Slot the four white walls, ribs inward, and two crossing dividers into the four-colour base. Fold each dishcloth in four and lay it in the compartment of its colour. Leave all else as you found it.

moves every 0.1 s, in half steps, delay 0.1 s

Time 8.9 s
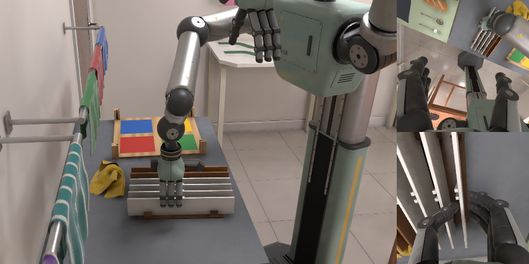C526 R485686510500600500506500400018t500481645i523517647m500517647r477517647e498576573 L531563491499600501454499589126t500576645i523426647m500426647r477426647e608495484

hold
hold
hold
Rt500502500i500497500m500497500r500497500
Rt500504500i500495500m500495500r500495500
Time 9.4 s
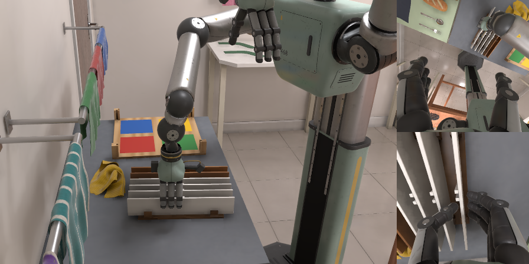C526 R485687510500600500506500400018t500482645i523517647m500517647r477517647e498576573 L531563491499600501454499589126t500576645i523426647m500426647r477426647e608495484

Rt500504500i500495500m500495500r500495500
Rt500504500i500495500m500495500r500495500
Rt500504500i500495500m500495500r500495500
Rt500504500i500495500m500495500r500495500
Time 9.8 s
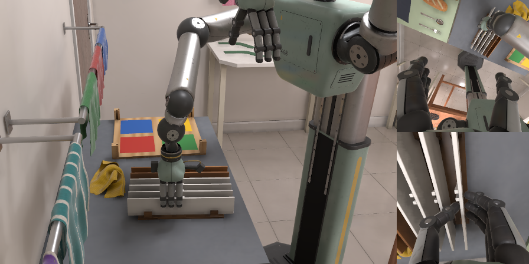C526 R485687510500600500506500400009t500485645i523512647m500512647r477512647e498576573 L531563491499600501454499589126t500576645i523426647m500426647r477426647e608495484

Rt500504500i500495500m500495500r500495500
Rt500502499i500498499m500498499r500498499
Rt500515493i500492496m500492496r500492496
Rt500526485i500487493m500487493r500487493
Rt500530481i500484492m500484492r500484492
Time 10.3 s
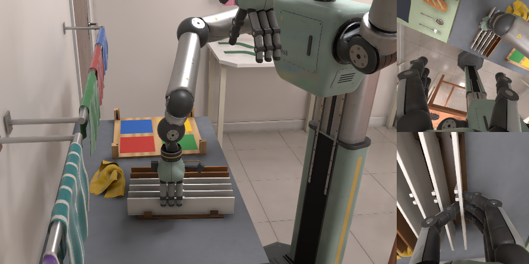C526 R485687510500600500506500400003t500487645i523508647m500508647r477508647e498576573 L531563491499600501454499589126t500576645i523426647m500426647r477426647e608495484

hold
Ri500484492m500484492r500483492
hold
hold
R501492504
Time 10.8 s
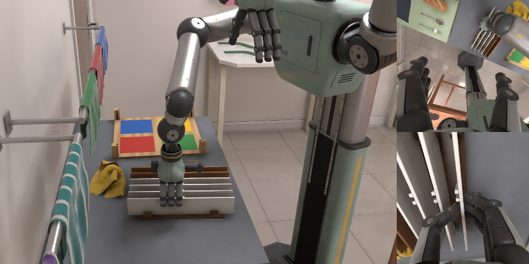C526 R485687510500600500506500400000t500490644i523507646m500507646r477507646e498576573 L531563491499600501454499589126t500576645i523426647m500426647r477426647e608495484

R501486504
R501480504
R501478504
R499474504
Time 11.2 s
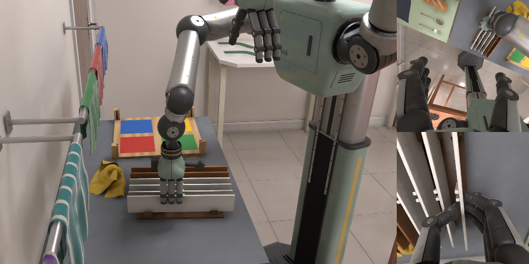C526 R485685510500600500507500400000t500490644i523507646m500507646r477507646e498575574 L531563491499600501454499589126t500576645i523426647m500426647r477426647e608495484

R501474504
R502480501
R502486501
hold
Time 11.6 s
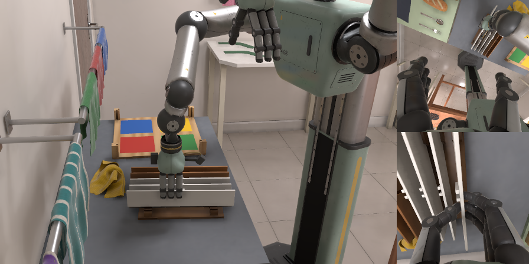C526 R485680510500600500506500400000t500490644i523507646m500507646r477507646e497572575 L531563491499600501454499589126t500576645i523426647m500426647r477426647e608495484

hold
hold
R501486504
R501472504
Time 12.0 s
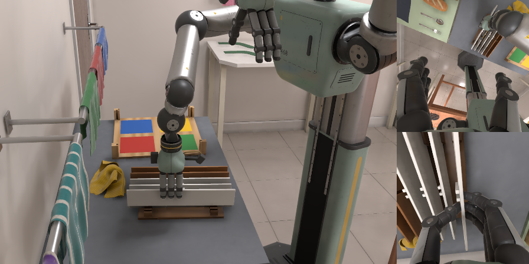C526 R485679510500600500506500400000t500490644i523507646m500507646r477507646e497571575 L531563491499600501454499589126t500576645i523426647m500426647r477426647e608495484

R501458504
R501450506
R496444519500498498500
R493446539
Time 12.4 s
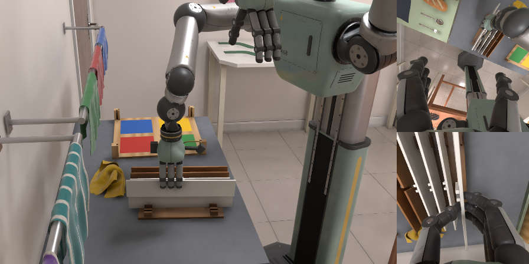C526 R484670511500600500507500400000t500490644i523507646m500507646r477507646e496566577 L531563491499600501454499589126t500576645i523426647m500426647r477426647e608495484

R487466559498498499500e468468557
R483488574e465478568
R480496581e466484574
R482498580498498499500
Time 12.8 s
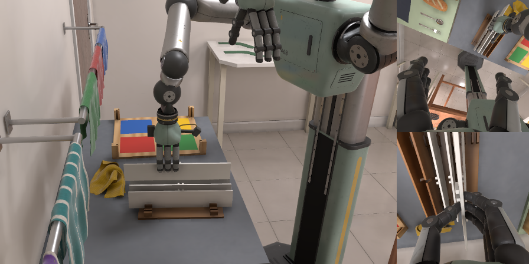C526 R481664521500600499508499400000t500490644i523507646m500507646r477507646e489559589 L531562491499600501454499589126t500576645i523426647m500426647r477426647e608494484

R484498578
R484498578498498499500
R481498576
R481498576498498500500e488492569
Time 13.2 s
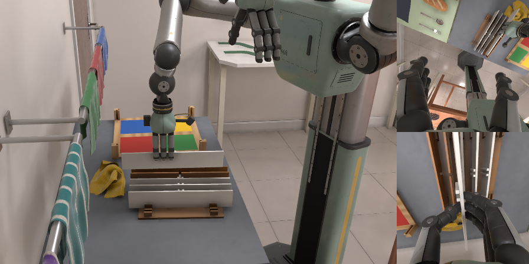C526 R477664541501600497509497401000t500490643i523507646m500507646r477507646e482557607 L531563491499600501454499589126t500576645i523426647m500426647r477426647e608495484

R482498578e491490568
R482498580498498499500e494492571
R483498576
R482498578498498499500
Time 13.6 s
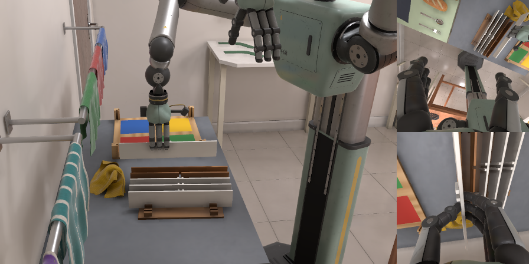C526 R472664557502600495511495401000t500490643i523507646m500507646r477507646e480555623 L531562491499600501454499589126t500576645i523426647m500426647r477426647e608495484

R482498578
R483498576500498500500
R483500576498496500500
R483498576e512516575
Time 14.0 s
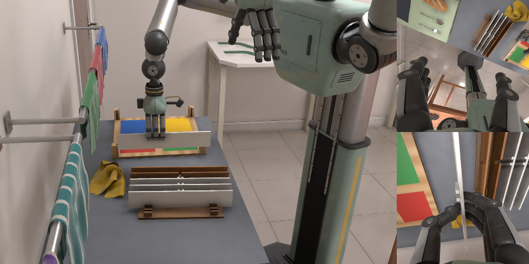C526 R468664574502600494513493401000t500490643i523507646m500507646r477507646e480555640 L531562491499600501454499589126t500576645i523426647m500426647r477426647e608495484

R484498578
R482498578498498499500
R483498576e521522569
R485502574498498500500t500527484i500483492m500483492
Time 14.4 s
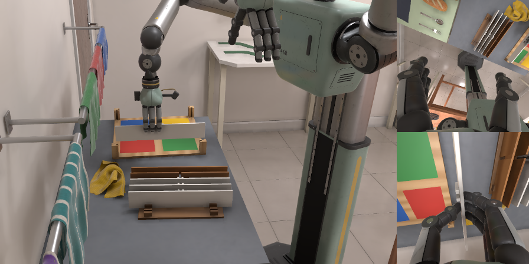C526 R463664591503600491514491401000t500490643i523507646m500507646r477507646e484557657 L531562491499600501454499589126t500576645i523426647m500426647r477426647e608495484

R487514557
R492524535
R497528515
R501524504
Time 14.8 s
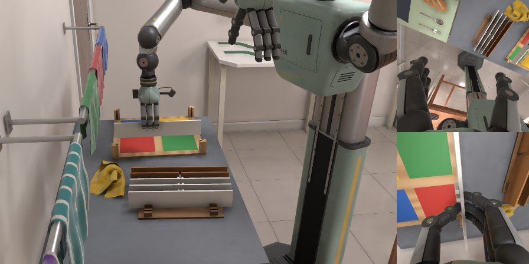C526 R460667601503600491515490402000t500490644i523507646m500507646r477507646e487562667 L531562492499600500454499589126t500576645i523426647m500426647r477426647e608494484

R504512499
hold
hold
hold
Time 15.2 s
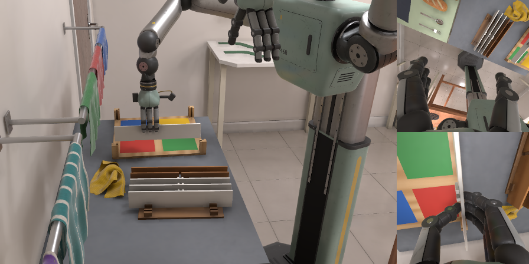C526 R460671602503600491515491402000t500490644i523507646m500507646r477507646e487563667 L531563491499600501454499589126t500576645i523426647m500426647r477426647e608494484

R502498500
R501498498
R503498495
hold
hold
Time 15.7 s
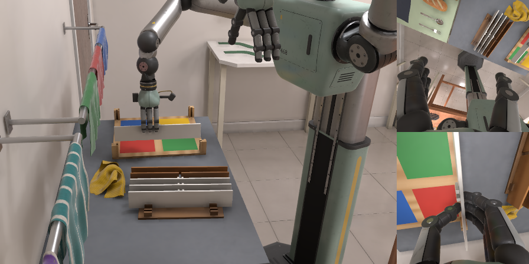C526 R460671602503600491515491402000t500490644i523507646m500507646r477507646e487563667 L531562491499600500454499589126t500576645i523426647m500426647r477426647e608494484

hold
R504502501
R508506500498498499500
R508506500
R508506500
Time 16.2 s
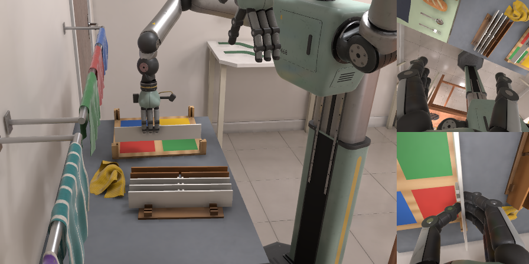C526 R461672601503599490516490402000t500490644i523507646m500507646r477507646e487564667 L531562491499600500454499589126t500576645i523426647m500426647r477426647e608494484

hold
hold
hold
hold
hold
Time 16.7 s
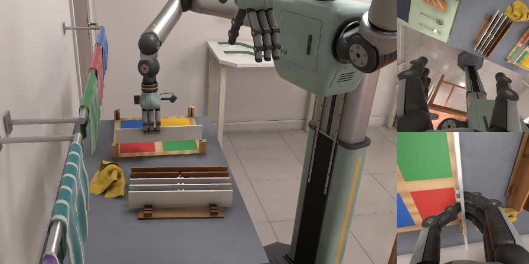C526 R462673602504599490516489402000t500490644i523507646m500507646r477507646e487564667 L531562491499600500454499589126t500576645i523426647m500426647r477426647e608494484

hold
R502498500498500500500
R502500500
R502502501
hold
R502500500
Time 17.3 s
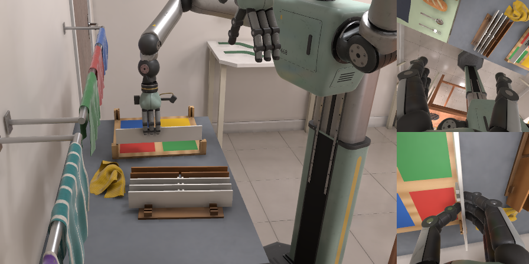C526 R462674602503599489516489402000t500490644i523507646m500507646r477507646e487565668 L531562491499600500454499589126t500576645i523426647m500426647r477426647e608494484

R502502500
hold
R504500499
R504500499
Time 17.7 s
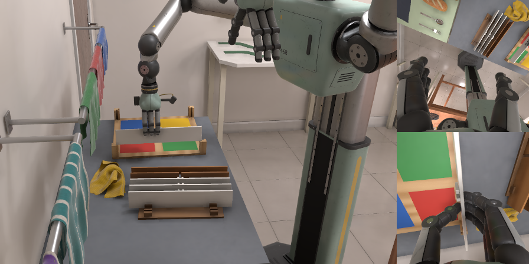C526 R461674602503599489516489402000t500490644i523507646m500507646r477507646e487565668 L531562491499600501454499589126t500576645i523426647m500426647r477426647e608494484

R502502500
R502502500
R502502500
R502502500
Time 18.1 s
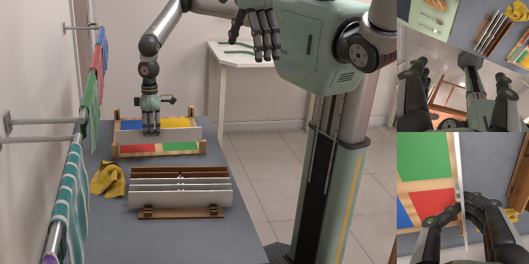C526 R461675602504599489516489402000t500490644i523507646m500507646r477507646e487565667 L531562491499600500454499589126t500576645i523426647m500426647r477426647e608494484

hold
hold
hold
R504500499
R504504499
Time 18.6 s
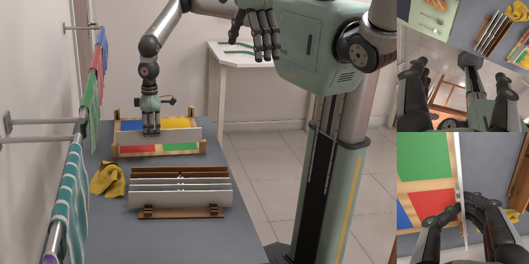C526 R461676602504599489516489402000t500490644i523507646m500507646r477507646e487566667 L531562491499600500454499589126t500576645i523426647m500426647r477426647e608494484

R502506500
R502508500
R502508501
R502508501
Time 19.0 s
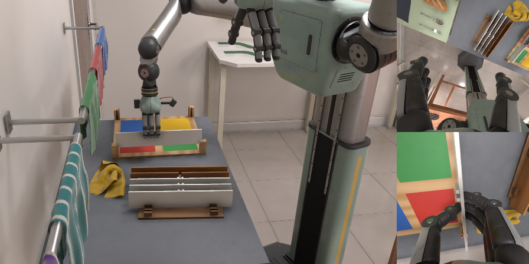C526 R462678601504599489516489402000t500490644i523507646m500507646r477507646e487567667 L531562491499600500454499589126t500576645i523426647m500426647r477426647e608494484

R502510500
R502510500e498514499
R502508500e499516496
R502508500e497510497
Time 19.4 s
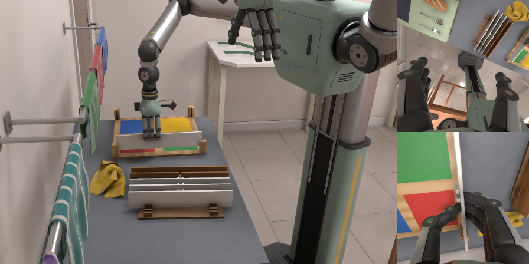C526 R462680602504599489516489402000t500490644i523507646m500507646r477507646e487569666 L531562491499600500454499589126t500576645i523426647m500426647r477426647e608494484

R502508500e497506495
R504508499e497506495
R504508499e497508495
R502508500t500526485i500482491m500482491r500482491
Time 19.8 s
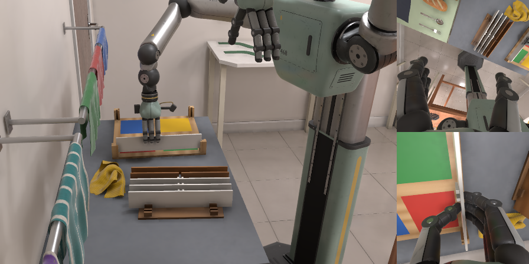C526 R462683602504599489516489402000t500490644i523507646m500507646r477507646e486570666 L531562491499600500454499589126t500576645i523426647m500426647r477426647e608495484

R502506501
R502504500
R504504499
R504504499
